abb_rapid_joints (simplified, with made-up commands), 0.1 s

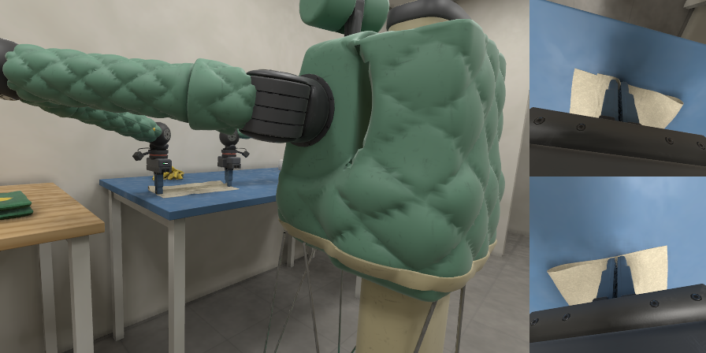R joints 108 38 -120 112 97 -68 -21, 704 -126 814, -2 0 -100, -100 0 2, 2. L joints 100 48 -110 114 -89 76 -25, 703 195 815, -1 0 -100, 100 0 -1, 2. Torso joints 545. Base. Camera -346 670 1040, 71 -69 -14, -69 -72 4
T_ROB_R: MoveAbsJ [107.7,37.9,-119.6,112.4,97.0,-67.9,-20.7], v10, fine, tool0;
T_ROB_R: g_MoveTo 2.3;
T_ROB_L: MoveAbsJ [99.9,47.6,-109.6,113.8,-88.6,76.1,-24.9], v10, fine, tool0;
T_ROB_L: g_MoveTo 2.2;
Set_torso [545.3];
Set_base [0.0,0.0,0.0];

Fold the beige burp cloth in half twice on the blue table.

T_ROB_R: MoveAbsJ [107.8,38.0,-119.7,112.8,96.1,-67.6,-20.0], v20, fine, tool0;
T_ROB_R: g_MoveTo 8.3;
T_ROB_L: MoveAbsJ [99.8,47.8,-109.7,114.2,-89.2,75.9,-24.7], v20, fine, tool0;
T_ROB_L: g_MoveTo 8.2;
